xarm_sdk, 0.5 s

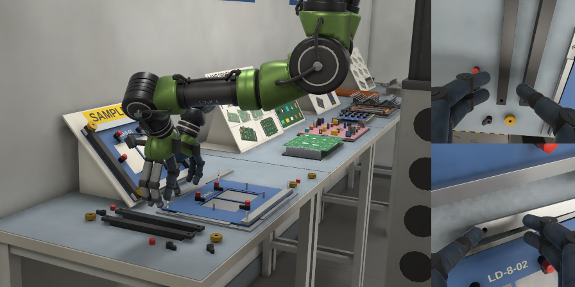R 496 -62 25, 12 -26 -96, -16 -96 24, 47, tips 0 -33 146, 12 31 147, -12 32 147. L 398 215 82, 1 0 -100, 1 -100 0, 31, tips 0 24 145, 12 -23 146, -12 -23 146. Base. Camera -227 1228 468, 43 -88 -22, -89 -45 3
right.set_servo_cartesian([495.5, -62.0, 24.8, 165.9, -8.9, -7.2])
right.set_gripper_position(320)
right.move_thumb(0.0, -33.1, 145.5)
right.move_index(11.5, 31.3, 146.7)
right.move_middle(-11.5, 31.5, 147.0)
left.set_servo_cartesian([397.8, 215.2, 81.5, 179.9, -0.3, 0.8])
left.set_gripper_position(206)
left.move_thumb(0.0, 24.3, 145.1)
left.move_index(11.5, -23.4, 146.4)
left.move_middle(-11.5, -23.5, 146.5)
base.move(0.0, 0.0, 0.0)

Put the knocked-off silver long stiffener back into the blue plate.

right.set_servo_cartesian([494.5, -135.2, 22.0, 165.1, -8.7, -7.2])
right.set_gripper_position(301)
right.move_thumb(0.0, -31.1, 145.5)
right.move_index(11.5, 31.4, 146.6)
right.move_middle(-11.5, 31.6, 147.0)
left.set_servo_cartesian([398.1, 215.0, 81.5, 180.0, -0.3, 0.8])
left.set_gripper_position(210)
left.move_thumb(0.0, 24.6, 145.2)
left.move_index(11.5, -23.8, 146.5)
left.move_middle(-11.5, -23.8, 146.5)
base.move(0.0, -0.1, 0.0)
